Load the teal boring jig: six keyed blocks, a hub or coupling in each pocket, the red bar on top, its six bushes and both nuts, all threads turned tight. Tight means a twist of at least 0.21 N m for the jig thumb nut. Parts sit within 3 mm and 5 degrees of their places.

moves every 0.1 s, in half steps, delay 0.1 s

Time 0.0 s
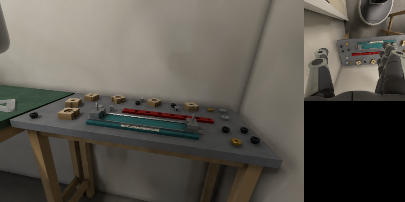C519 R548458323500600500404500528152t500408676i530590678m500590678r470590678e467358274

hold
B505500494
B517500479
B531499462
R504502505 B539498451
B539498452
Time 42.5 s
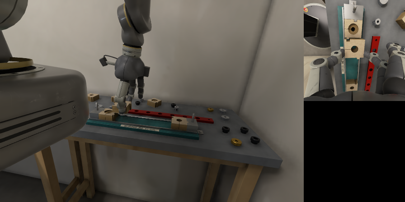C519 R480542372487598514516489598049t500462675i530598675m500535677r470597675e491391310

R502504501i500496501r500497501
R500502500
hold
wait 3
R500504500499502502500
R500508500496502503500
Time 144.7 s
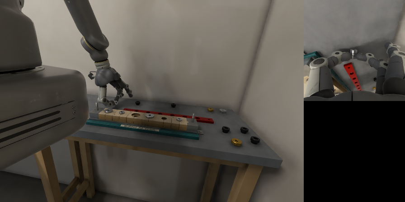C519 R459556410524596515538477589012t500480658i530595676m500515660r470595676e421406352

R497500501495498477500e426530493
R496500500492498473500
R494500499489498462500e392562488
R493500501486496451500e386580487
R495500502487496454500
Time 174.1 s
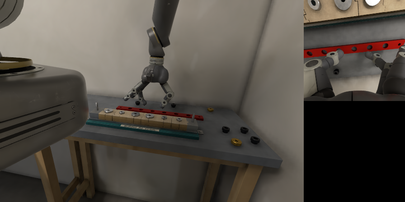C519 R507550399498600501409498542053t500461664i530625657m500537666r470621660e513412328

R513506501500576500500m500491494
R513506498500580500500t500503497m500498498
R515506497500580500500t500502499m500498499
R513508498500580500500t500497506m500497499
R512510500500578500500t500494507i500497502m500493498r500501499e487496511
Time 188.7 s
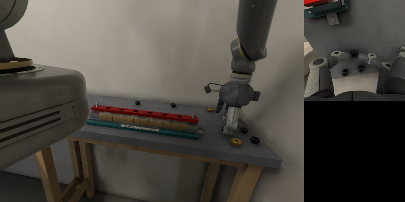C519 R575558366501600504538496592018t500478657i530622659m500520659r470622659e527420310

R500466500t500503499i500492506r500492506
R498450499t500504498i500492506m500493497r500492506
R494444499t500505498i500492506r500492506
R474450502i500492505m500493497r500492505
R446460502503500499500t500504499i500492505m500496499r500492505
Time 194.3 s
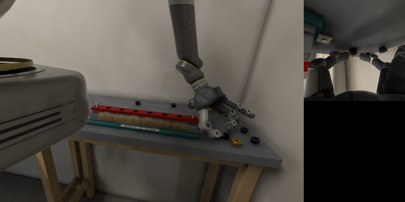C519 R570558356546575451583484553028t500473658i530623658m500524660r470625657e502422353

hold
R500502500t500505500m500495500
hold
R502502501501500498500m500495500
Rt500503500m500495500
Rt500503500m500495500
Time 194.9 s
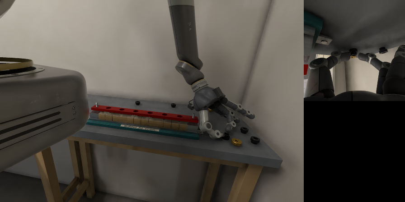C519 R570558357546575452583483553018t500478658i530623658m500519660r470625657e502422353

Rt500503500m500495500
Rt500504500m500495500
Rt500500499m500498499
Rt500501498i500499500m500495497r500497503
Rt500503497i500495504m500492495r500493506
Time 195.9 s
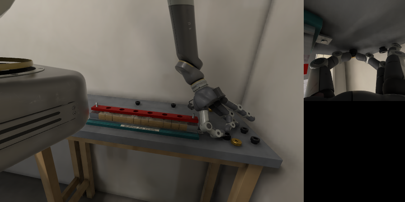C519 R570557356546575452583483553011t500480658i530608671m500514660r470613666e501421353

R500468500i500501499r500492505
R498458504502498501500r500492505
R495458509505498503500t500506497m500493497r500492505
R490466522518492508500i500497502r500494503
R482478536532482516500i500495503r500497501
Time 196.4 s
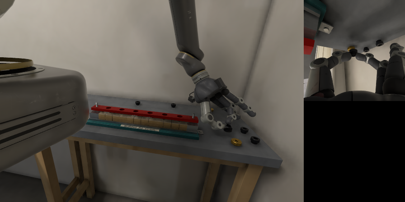C519 R569548358546577456582482554011t500480658i530608670m500514660r470601674e498412346

R478486545545476522500
R475492550555474528500m500492496r500497501
R479494546551476528500i500498501r500496502e519464412
R485496535539480524500e524482431
R488500530532484520500e538496432
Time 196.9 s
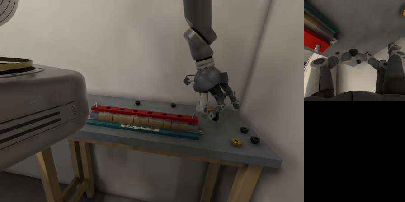C519 R563546371531595501574475563011t500480658i530603673m500514660r470596676e502401325

R490502526531486519500i500498501r500499500e549506424
R491500525528486520500e557518417
R490500526527486522500e563528411
R488502530528486524500i500498501e569542408
R489504528529486525500e570552411
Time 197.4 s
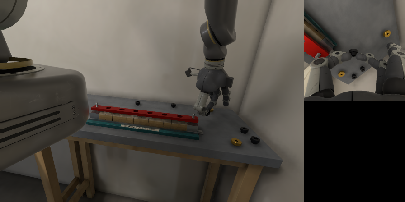C519 R559546379511595528570472566011t500480658i530601674m500514660r470595676e516406304

R491502529529486525500e567562416
R489504533528486527500e567576420
R485506540534484534500e573598426
R485510544537482541500e571614441
R486516542532484534500e559606468
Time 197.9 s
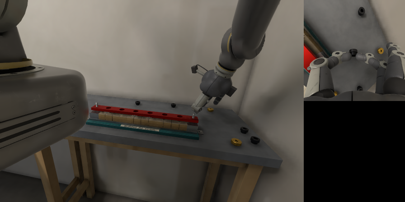C519 R554546389480583552568473568011t500480658i530600675m500514660r470595676e534428286

R487524536520490522500e542586486
R490530522509494512500e528562495
R496536507504498505500e517542498
R500528500
R498516499
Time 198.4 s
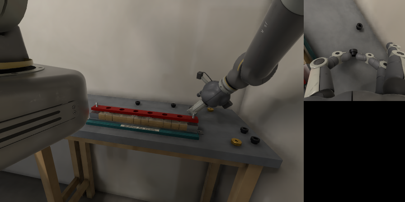C519 R552554396465572560567474570011t500480658i530600675m500514660r470595676e541443285

R498506499
R500504500
hold
R500502500
R498504499
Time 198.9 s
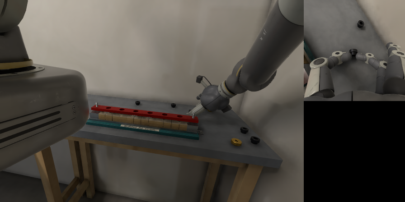C519 R552556396465572560567474570011t500480658i530600675m500514660r470595676e542444285

R498508499
R500510500
R500508500
R499506502
hold
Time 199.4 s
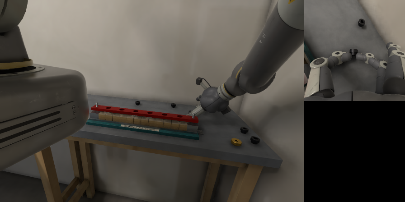C519 R552557396465572560567474570010t500480658i530600675m500514660r470595676e542446285

hold
R500504500
hold
hold
hold
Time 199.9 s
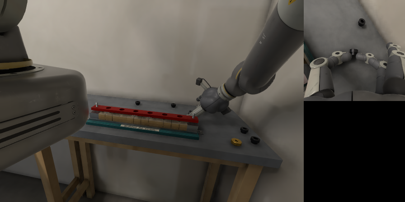C519 R552558396465572560567474570011t500480658i530600675m500514660r470595676e542446285

Rt500504498i500499500m500494497
R499500502t500502499m500497499
Rt500499500i500501500m500501500
Rt500498500m500502500
Rt500496500m500504500
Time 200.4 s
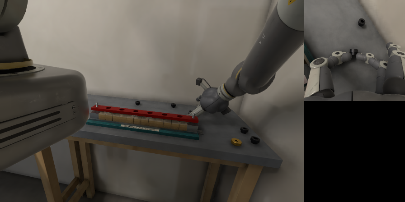C519 R552558396465572560567474570012t500480658i530600674m500515660r470595676e542446285

R500496500t500491500i500509495m500510500r500511494
R500484500t500491500i500516489m500512500r500517491
R500474500t500494500i500515490m500509500r500517490
R498468499r500515490
R498470499i500507494r500513491
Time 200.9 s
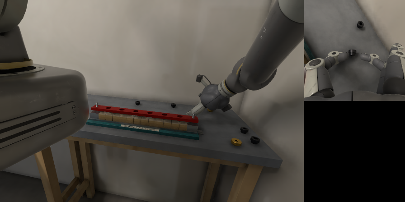C519 R552553396465572560567474570033t500471658i530614666m500527660r470614665e541442285

R500478500i500505496r500510492
R502486501i500505496r500506495
Ri500506495
Ri500505496
Ri500505496
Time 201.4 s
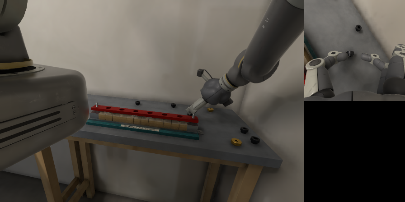C519 R552549396465572560567474570034t500470658i530618663m500528660r470624657e540440285

Ri500505496
Ri500505496
hold
R500500500498500499500
R497500501491502491500i500502498
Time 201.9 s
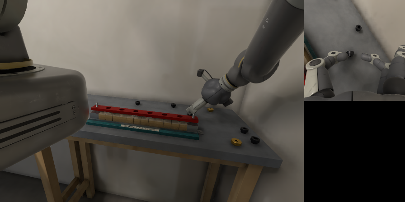C519 R552550396465572560567474570034t500470658i530623659m500528660r470624657e540439285

R494498503485504482500
R491498504474506472500e460418560
R491498504466510466500e440404588
R492498507466510463500e428406606
R492496507467508468500e426424605
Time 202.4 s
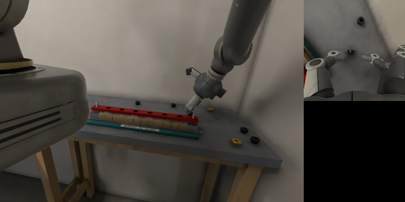C519 R550550396490590542565474572034t500470658i530623659m500528660r470624657e527419303

R494496506471508475500e429442600
R496498503472508476500e428456597
R495500504472508476500
R494500506472508476500e428478593
R494498506468510475500e437492586
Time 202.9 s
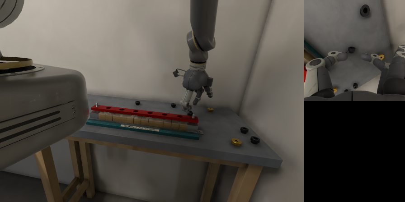C519 R549550397514597518565478573034t500470658i530623659m500528660r470624657e509408328

R495500504466512474500e444506581
R496502507466512474500e454516575
R496502507468512475500
R497504505469510478500
R496506503478506486500
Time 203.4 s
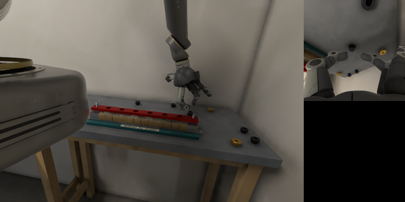C519 R549550398535593487569485571034t500470658i530623659m500528660r470624657e496412348

R497508501490504492500
R501506498
R501504498
hold
hold
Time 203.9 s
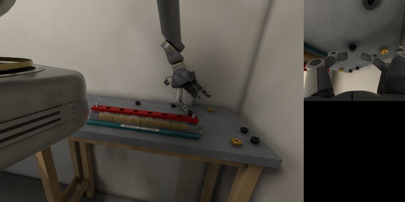C519 R549551398537591482569485571034t500470658i530623659m500528660r470624657e495414351

hold
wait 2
R500516500
R498528499
R500530500
R500524500
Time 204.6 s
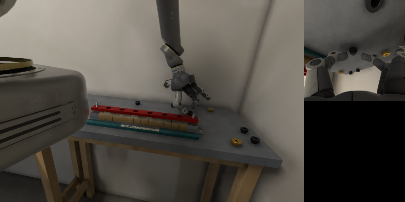C519 R549556398537591482569485571034t500470658i530623659m500528660r470624657e496417353

R501516498
R500508500
hold
hold
hold
R500502500t500508500i500502498m500491500
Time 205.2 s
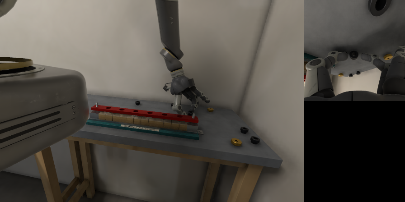C519 R549559398537591482569485571034t500470658i530623659m500528660r470624657e496418355

Rt500512500m500488500
Rt500511500m500489499
Rt500500499i500502498m500498498r500499501
Rt500499498i500499501m500496496r500494505
Rt500501497i500495504m500493495r500493506
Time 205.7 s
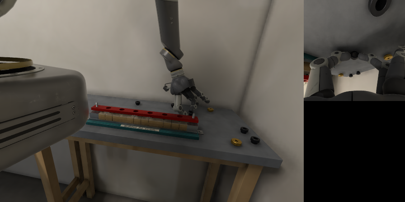C519 R549559398537591482569485571020t500477658i530621660m500520660r470623659e496419355

Ri500492506m500495497r500492506
Rt500505498i500491507m500494498r500492506
Ri500492506r500492506
Ri500492505r500492505
R500498500i500497502m500493498r500492505
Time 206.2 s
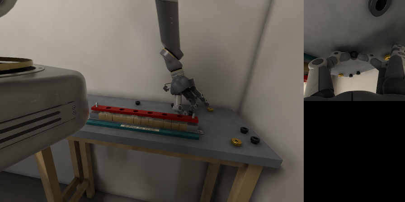C519 R549559398537591482569485571019t500477657i530609670m500519659r470610668e496419355

Ri500497502r500492505
R500498500t500505498i500496502r500492505
R501496498i500497502m500492497r500492504
R501486498502498501500i500498501
R501480498509498505500i500497501r500496502
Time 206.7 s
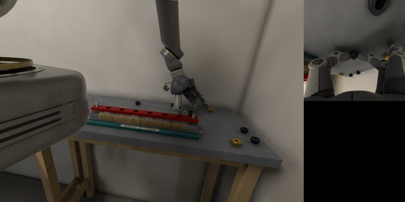C519 R549558398537591483569485571018t500477657i530605672m500519660r470598675e496417354

R502484496527498517500i500498501r500497501e520466447
R502494492541498529500i500497501r500497501e538462423
R505496491542500528500i500496502e549472420
R506496494536500522500e551486423
R504498497532500520500i500496502e556498423
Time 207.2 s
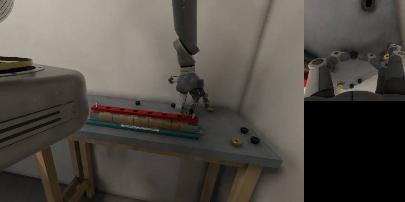C519 R549555397518598513572478566018t500477657i530599675m500519660r470594676e505410336

R503500495531500519500e562506417
R504500493530500521500e568516410
R503500495531500522500e573528401
R504500497532502520500
R505500496531502519500e571550388
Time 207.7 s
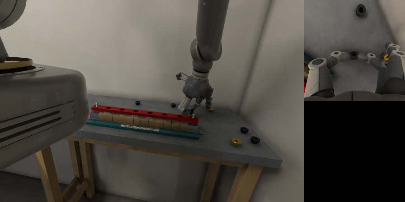C519 R549555397501592539577474559018t500477657i530597676m500519660r470594676e522415313

R503500495532502520500e567562386
R502500496531502522500
R502502496531502522500
R505502496532504520500
R504500497524504515500
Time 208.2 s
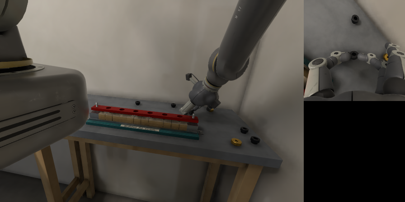C519 R550555396487579560582474551018t500477657i530597676m500519660r470594676e536430289

R501500498513502509500
R497504501
R499506502
R500502500
R500502500
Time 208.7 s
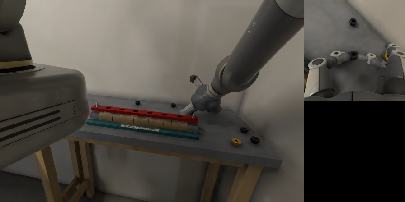C519 R550556396484572567584475548018t500477657i530597676m500519660r470594676e540441278

R498504499
R498508499
R500510500
R500508500
R501504498
